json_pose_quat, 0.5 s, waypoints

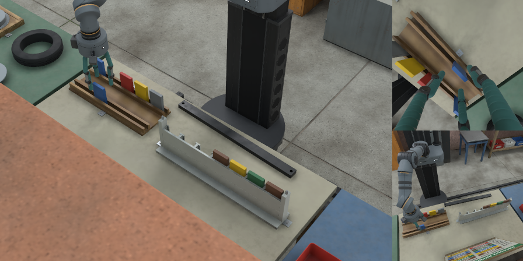R 672 -144 908, 1 1 -100, 100 0 1, 68. Base. Camera 1607 1112 2254, -52 -45 -73, -64 77 -2
{"arm": {"position": [0.672, -0.144, 0.908], "rotation": [0.000, 0.708, 0.706, 0.007], "gripper": 0.068}, "base": [0.000, 0.000, 0.000]}

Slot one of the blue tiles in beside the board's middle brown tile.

{"arm": {"position": [0.675, -0.143, 0.891], "rotation": [-0.001, 0.708, 0.706, 0.003], "gripper": 0.028}}
